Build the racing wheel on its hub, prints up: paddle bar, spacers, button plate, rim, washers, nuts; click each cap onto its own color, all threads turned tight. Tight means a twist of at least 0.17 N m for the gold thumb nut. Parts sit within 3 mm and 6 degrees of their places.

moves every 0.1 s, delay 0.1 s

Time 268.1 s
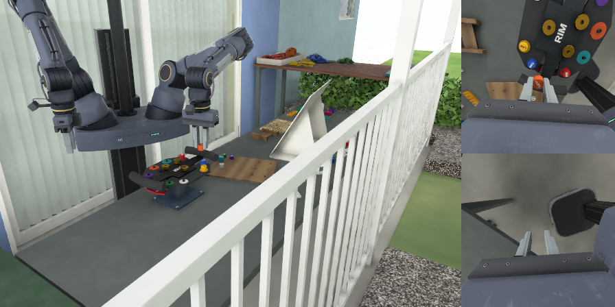C523 R374611519500600500478500598027e342492557 L475611525500600500406500535020e509534593

L447500477e475505462
L448500478e473505464
L447499478e469504464
L453501480e470505468
L459504482e472507472
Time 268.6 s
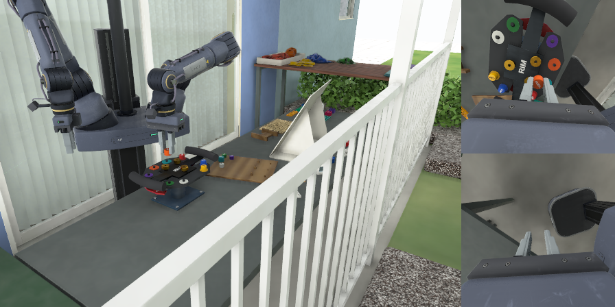C523 R373611519500600500478500598027e342492557 L449611513500600500406500535020e495537574

L471507488
L484508494
L494506499
hold
L500501501
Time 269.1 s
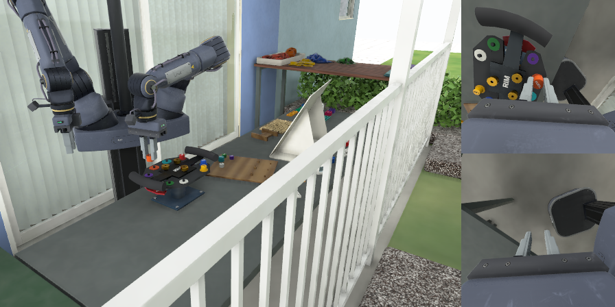C523 R373611519500600500478500598027e342492557 L440613509500600500406500535020e489539568

hold
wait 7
L502503504
L503507507
L504511509
L504512509
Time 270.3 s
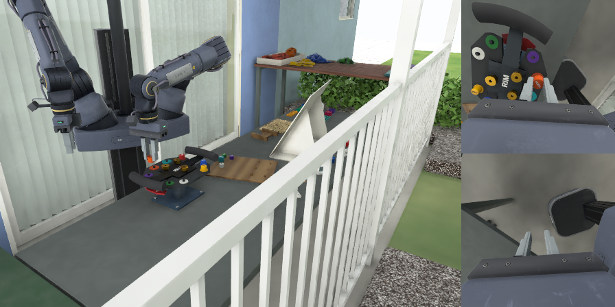C523 R373611519500600500478500598027e342492557 L441616511500600500406500535020e491539569

L503512507
L502510504
L500508502
L500505501
L500503501
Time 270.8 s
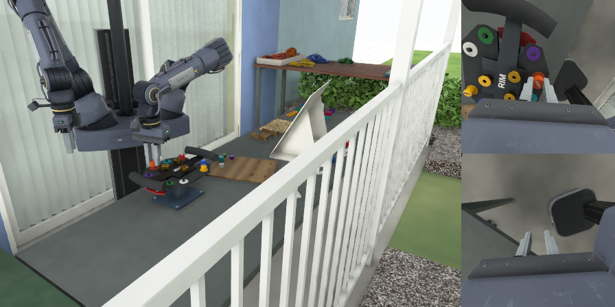C523 R373611519500600500478500598027e342492557 L442620513500600500406500535020e492541569

hold
hold
hold
L500502501
L500505501
L500507501
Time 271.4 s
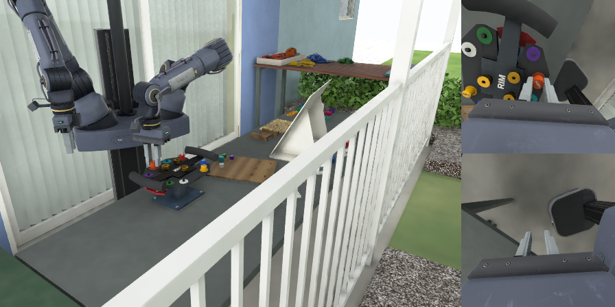C523 R373611519500600500478500598027e342492557 L442621513500600500406500535021e492541569

L500509501
L500512501
L500515501
L500517501
L500518501
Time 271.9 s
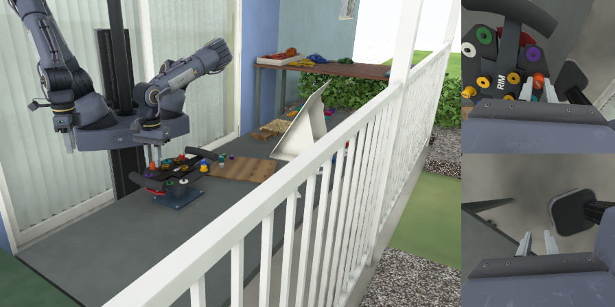C523 R373611520500600500478500598027e342492556 L442621513500600500406500535021e491541569

L500519501
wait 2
L500504501
L500505501
L500504501
L500503501500501500510
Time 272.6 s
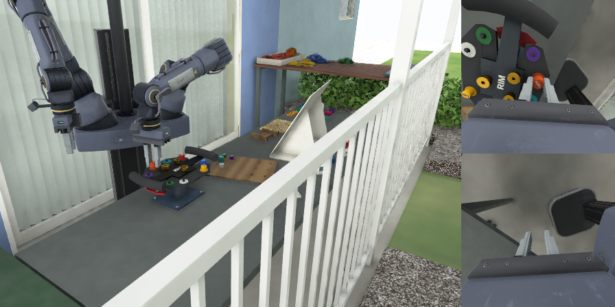C523 R373611519500600500478500598027e342492557 L442621513500600500406500535021e491541569

L500502501500501500509
hold
hold
hold
hold
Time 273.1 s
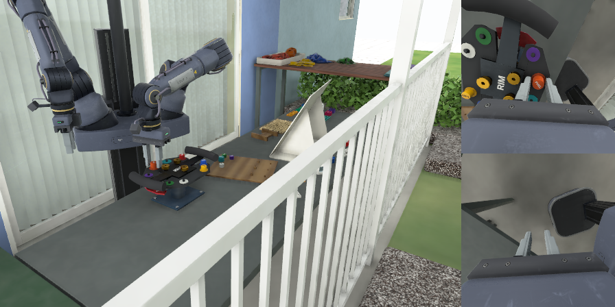C523 R373611519500600500478500598027e342492557 L442621512500600500407500536030e491541569

L499500502
L500495501
L500487501
L504478504
L509474510e508485514
L520480520e517486522
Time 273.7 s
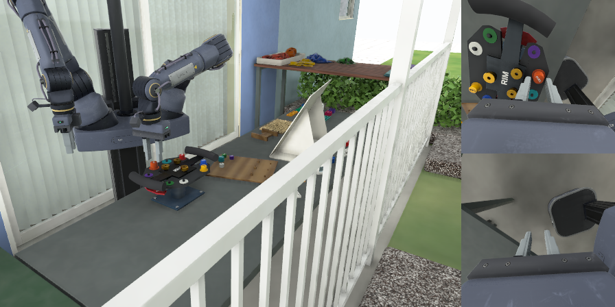C523 R373611519500600500478500598027e342492557 L443613514500600500407500536030e492536572

L530491530500500500496e525487531
L538499537e529487539
L541503540e529488543
L542504541e527489546
L543505542e523489548
